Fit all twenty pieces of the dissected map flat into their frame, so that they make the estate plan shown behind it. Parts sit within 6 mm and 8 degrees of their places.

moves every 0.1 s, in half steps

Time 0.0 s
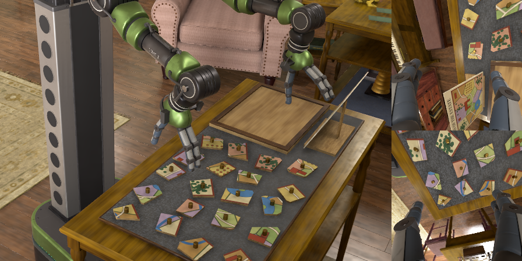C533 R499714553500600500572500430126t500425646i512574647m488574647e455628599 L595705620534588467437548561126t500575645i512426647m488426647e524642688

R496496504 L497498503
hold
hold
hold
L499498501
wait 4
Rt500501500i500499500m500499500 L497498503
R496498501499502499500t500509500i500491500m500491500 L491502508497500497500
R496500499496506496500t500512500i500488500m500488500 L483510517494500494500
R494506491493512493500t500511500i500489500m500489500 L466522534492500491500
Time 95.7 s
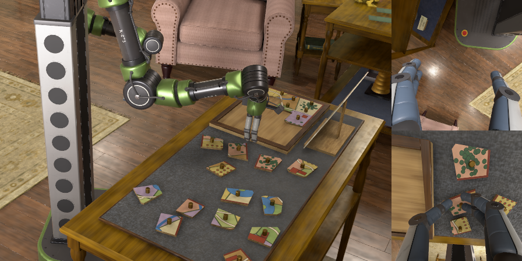C533 R561748630500600500468501405016t500483646i512516647m488516646e473713635 L465781750516599499401516503126t500575645i512426647m488426647e392694752

R522500331500498500500
R522500331
R522500331
R520502332
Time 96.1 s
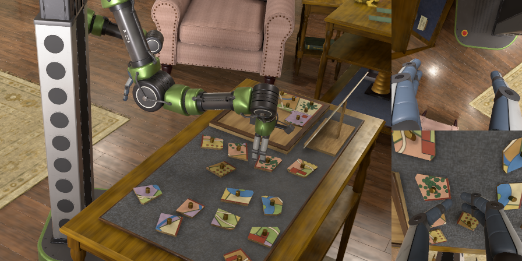C533 R565749603500600501468501405016t500483646i512516647m488516646e482709625 L465781750516599499401516503126t500575645i512426647m488426647e392694752

R522504333
R520508335
R520514346
R516520364
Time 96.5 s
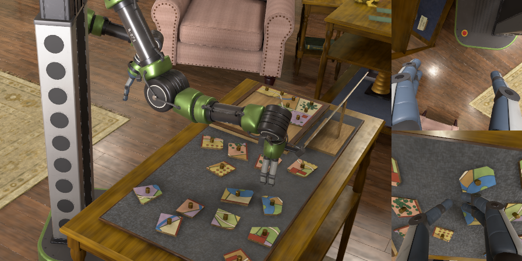C533 R569751577500600501468501405016t500483646i512516647m488516646e491701611 L465781750516599499401516503126t500575645i512426647m488426647e392694752

R511520403
R506518438
R502510470
hold
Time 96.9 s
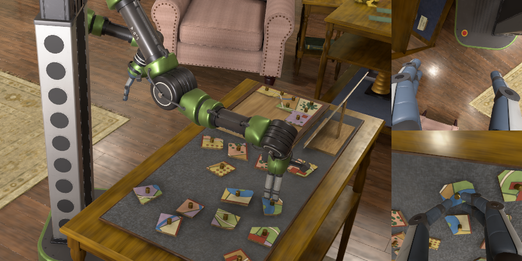C533 R570754567500600501468501405016t500483646i512516647m488516646e496694603 L465781750516599500401516503126t500575645i512426647m488426647e392694752

hold
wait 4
R499498504
hold
hold
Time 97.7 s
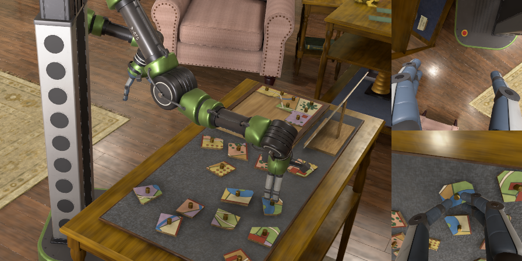C533 R570754567500600501468501405016t500483646i512516647m488516646e496694603 L465781750516599500401516503126t500575645i512426647m488426647e392694752

hold
hold
R500512503499500501500
R500526506t500505500i500496500m500496500
R500530506i500495500
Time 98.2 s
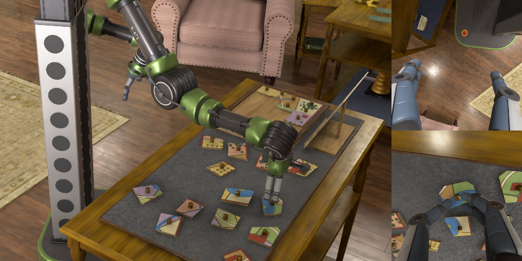C533 R570755567500600500468500405014t500484646i512515647m488515646e497694603 L465781750516599499401516503126t500575645i512426647m488426647e392694752

R499526504t500505500i500495500m500495500
R499514501t500506500i500495500m500495500
Rt500506500i500495500m500495500
Rt500501500i500499500m500499500
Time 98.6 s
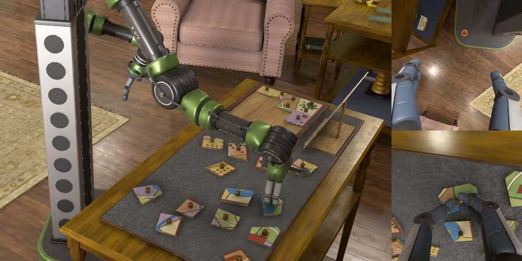C533 R570759567500600500468500405003t500490646i512510647m488511647e497694603 L465781750516599499401516503126t500575645i512426647m488426647e392694752

R497500500t500502498i500498499m500499499
hold
R497496500
R499478501
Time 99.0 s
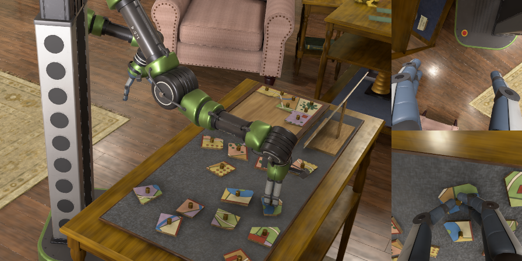C533 R570759567500600500468500405003t500490645i512509647m488511646e497694603 L465781750516599499401516503126t500575645i512426647m488426647e392694752

R499456504
R500440517
R501436538500502500500
R506446575500506500500
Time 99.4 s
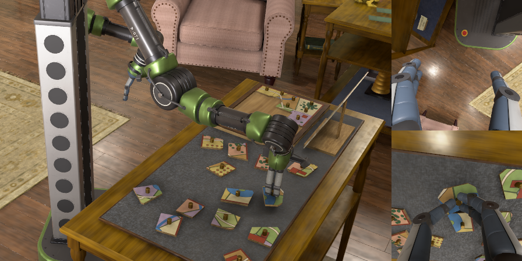C533 R571751570500600500468500405003t500490645i512509647m488511646e496695604 L465781750516599500401516503126t500575645i512426647m488426647e392694752

R510460610500510500500
R513476644500512500500
R515488664500514500500
R516494674500516500500
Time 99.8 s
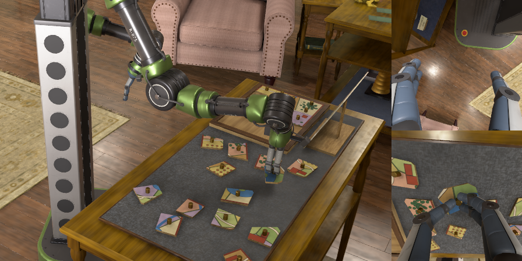C533 R573747592500600499461499408003t500490645i512509647m488511646e492702615 L465781750516599500401516503126t500575645i512426647m488426647e392694752

R518496678500516500500
R516496680500516500500
R516496680501516499500
R515498678501516499500
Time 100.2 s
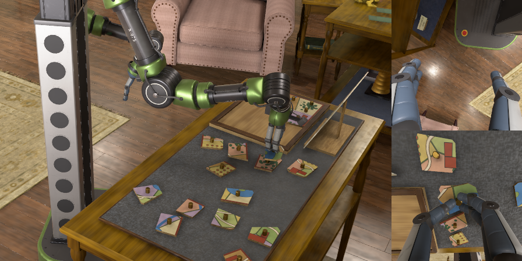C533 R576747621499600499453499412003t500490645i512509647m488511646e487707628 L465781750516599499401516503126t500575645i512426647m488426647e392694752

R515498678501516499500
R516498677501516499500
R518496678501516499500
R518496678501516499500
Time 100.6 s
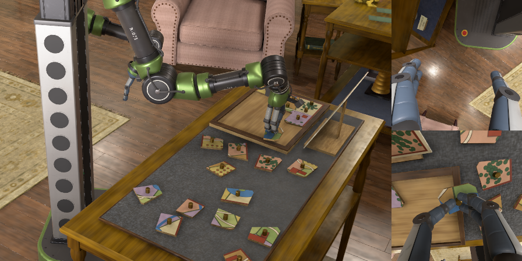C533 R579746649499600499446499416003t500490645i512509647m488511646e485709637 L465781750516599499401516503126t500575645i512426647m488426647e392694752

R518496678501516499500
R516496677501516499500
R516496677501516499500
R515498678501516499500
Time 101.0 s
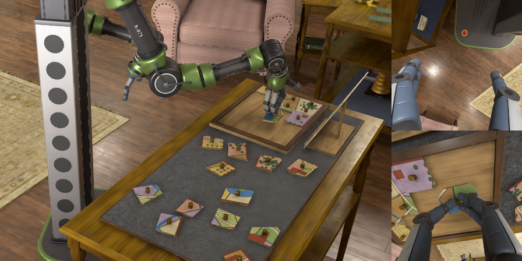C533 R582746677499600499438499421003t500490645i512509647m488511646e488708646 L465781750516599499401516503126t500575645i512426647m488426647e392694752

R515498678501514499500
R516502674501514499500
R515508664501514499500
R513518639501512499500
